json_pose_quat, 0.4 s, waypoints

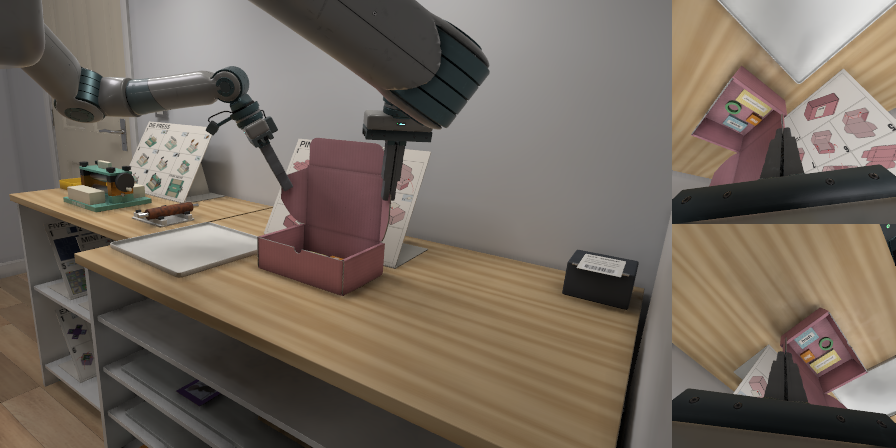R 721 -123 195, 11 16 -98, -77 64 2, 2. L 679 150 178, 41 -26 -87, 52 86 -1, 2. Base. Camera -37 -671 375, 71 65 -26, 68 -73 4
{"right": {"position": [0.721, -0.123, 0.195], "rotation": [0.086, -0.420, 0.902, 0.049], "gripper": 0.002}, "left": {"position": [0.679, 0.150, 0.178], "rotation": [0.242, 0.259, 0.932, -0.072], "gripper": 0.002}, "base": [0.000, 0.000, 0.000]}

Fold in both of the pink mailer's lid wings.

{"right": {"position": [0.711, -0.115, 0.193], "rotation": [0.104, -0.306, 0.946, 0.034], "gripper": 0.000}, "left": {"position": [0.670, 0.137, 0.176], "rotation": [0.262, 0.143, 0.953, -0.040], "gripper": 0.000}}
